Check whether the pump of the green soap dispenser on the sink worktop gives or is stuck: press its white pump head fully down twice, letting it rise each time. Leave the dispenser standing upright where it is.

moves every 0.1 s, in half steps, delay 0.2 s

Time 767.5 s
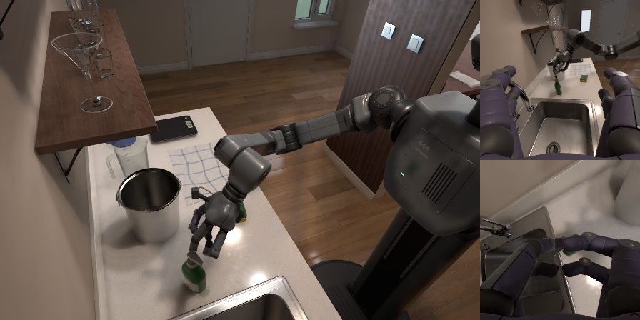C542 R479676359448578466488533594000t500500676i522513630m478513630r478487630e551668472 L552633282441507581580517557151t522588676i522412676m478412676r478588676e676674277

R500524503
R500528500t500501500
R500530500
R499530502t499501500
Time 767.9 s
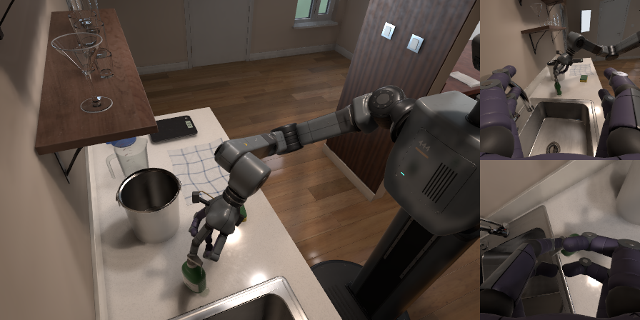C542 R479680359447577465488534593000t501499676i522513630m478513630r478487630e552669473 L552633282441507581580517557151t522588676i522412676m478412676r478588676e676674277

R497530500
hold
hold
Rt498501500
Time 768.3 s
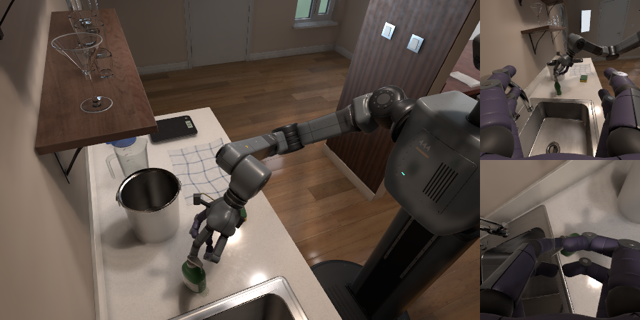C542 R479681359447577465488534593000t501500676i522513630m478513630r478487630e552670474 L552633282441507581580517557151t522588676i522412676m478412676r478588676e676674277

hold
Rt498501499
hold
Rt498499500
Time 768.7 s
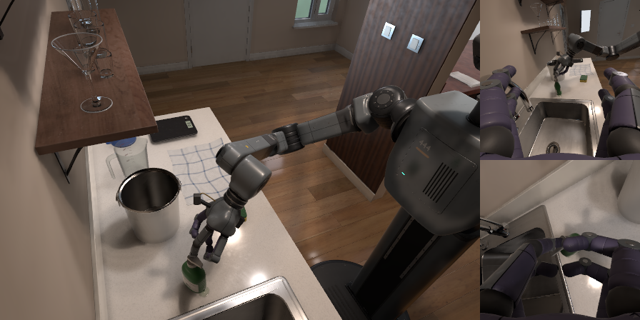C542 R479681359447577465488534593000t501500677i522513630m478513630r478487630e552670474 L552633282441507581580517557151t522588676i522412676m478412676r478588676e676674277

Rt498502499
hold
Rt498503498
Rt498501499
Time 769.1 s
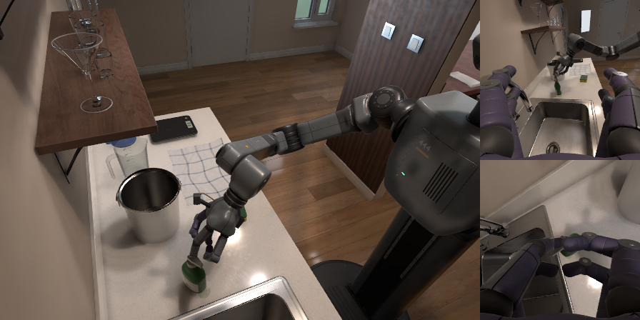C542 R479681359447577465488534593000t500499676i522513630m478513630r478487630e552670474 L552633282441507581580517557151t522588676i522412676m478412676r478588676e676674277

R499528502t498503498
Rt498499500
Rt499502499
Rt499497500
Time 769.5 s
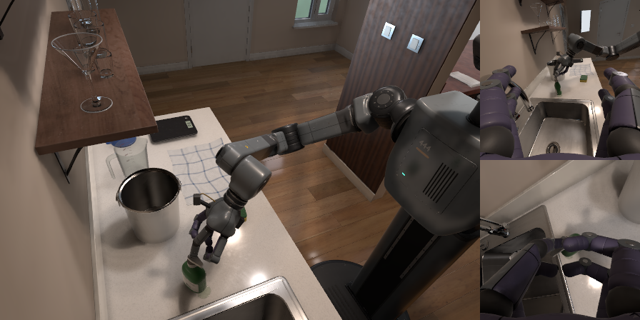C542 R479681359447577464487534593000t500502674i522513630m478513630r478487630e552670473 L552633282441507581580517557151t522588676i522412676m478412676r478588676e676674277

Rt499499500
Rt498495501
Rt498496501
R499518502t498496501
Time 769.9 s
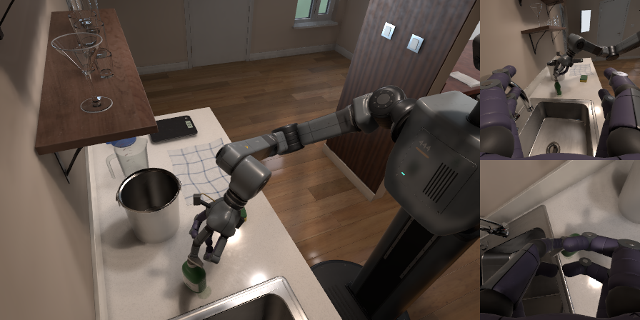C542 R479681359447577465488534593000t501499675i522513630m478513630r478487630e552670473 L552633282441507581580517557151t522588676i522412676m478412676r478588676e676674277

R500508500t498496501
R500498500t498495502
R500488500t498494502e497500490
R500482500t499493502
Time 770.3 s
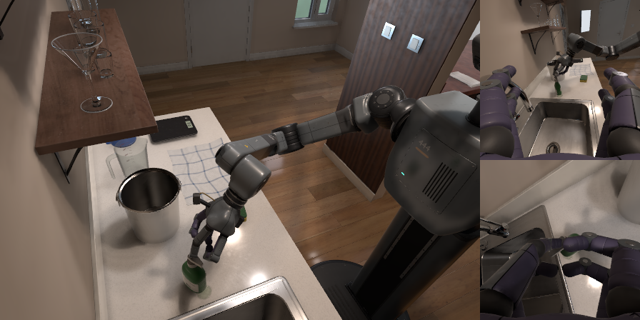C542 R479680359447577465488534593000t500496675i522513630m478513630r478487630e552669473 L552633282441507581580517557151t522588676i522412676m478412676r478588676e676674277

R503474500
R514450508
R531432522t500503501
R549436535t501506500
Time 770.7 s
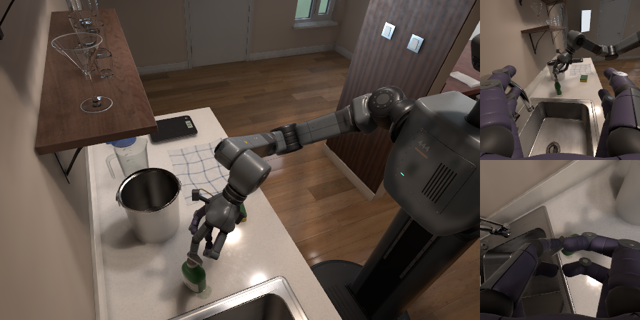C542 R480675359448578466488533594002t499492676i522513630m478513630r478487630e550667472 L552633281441507581580517557151t522588676i522412676m478412676r478588676e676674277

R563450543e507494532
R569464547e512498538
R571472548t500503499e513496544
R568480546e514496542
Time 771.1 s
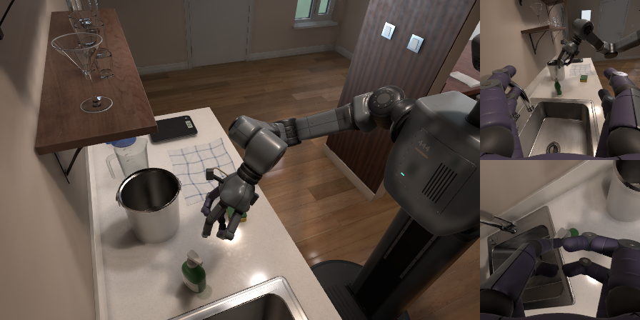C542 R491662367447578465488534593000t500498676i522513630m478513630r478487630e551665479 L552633282441507581580517557151t522588676i522412676m478412676r478588676e676674277

R560484540e514496535
R545490530e511498525
R531494522
R516498512
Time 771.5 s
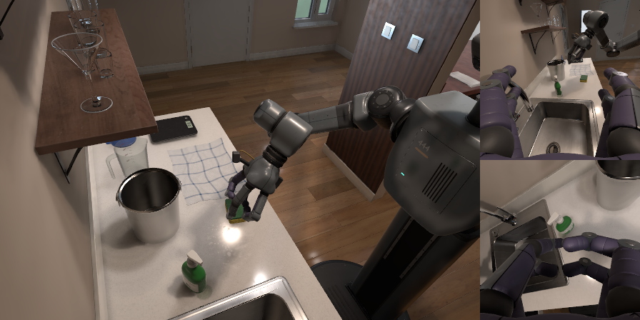C542 R505657376447578465488533593000t500500676i522513630m478513630r478487630e554665487 L552633282441507581580517557151t522588676i522412676m478412676r478588676e676674277

R505500503
hold
hold
hold
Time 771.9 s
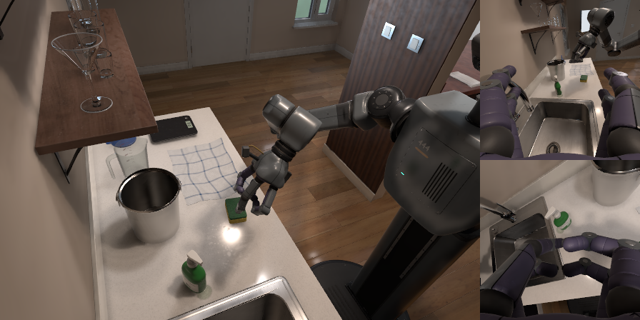C542 R508657378448578466488533594000t500500676i522513630m478513630r478487630e555664489 L552633282441507581580517557151t522588676i522412676m478412676r478588676e676674277

hold
hold
hold
hold
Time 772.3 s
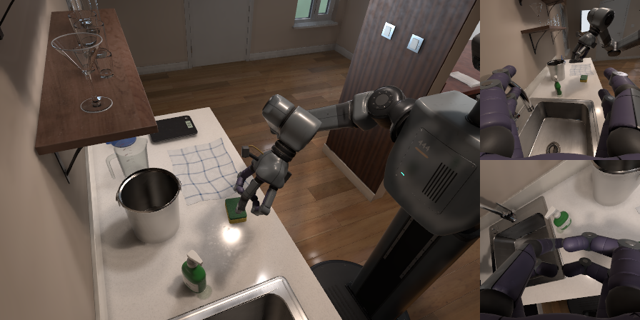C542 R509657378448578466488533594000t500500676i522513630m478513630r478487630e555664489 L552633282441507581580517557151t522588676i522412676m478412676r478588676e676674277

hold
hold
hold
hold
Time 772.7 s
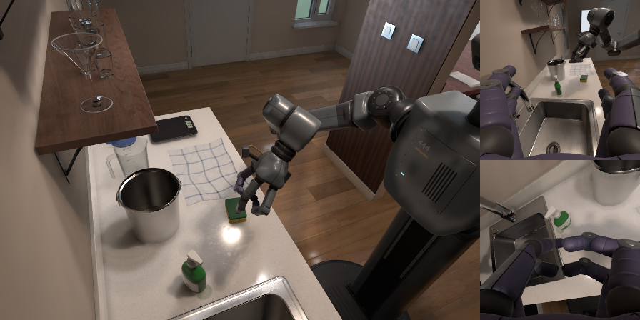C542 R508657378448578466488533594000t500500676i522513630m478513630r478487630e555664489 L552633282441507581580517557151t522588676i522412676m478412676r478588676e676674277

hold
hold
hold
hold
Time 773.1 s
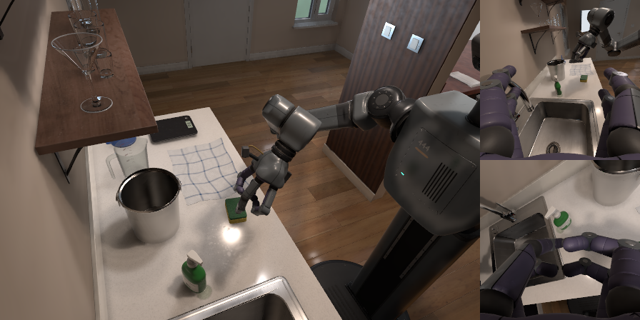C542 R508657378448578466488533594000t500500676i522513630m478513630r478487630e555664489 L552633282441507581580517557151t522588676i522412676m478412676r478588676e676674277

hold
hold
hold
hold
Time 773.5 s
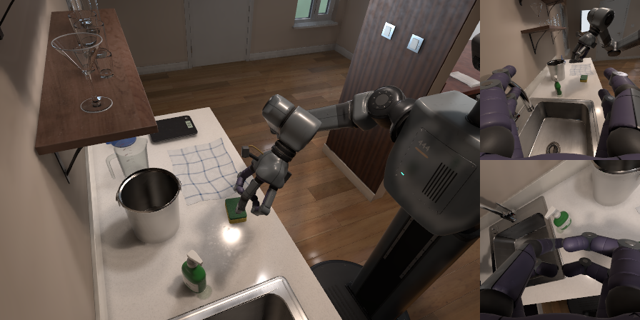C542 R508657378448578466488533594000t500500676i522513630m478513630r478487630e555664489 L552633282441507581580517557151t522588676i522412676m478412676r478588676e676674277

done
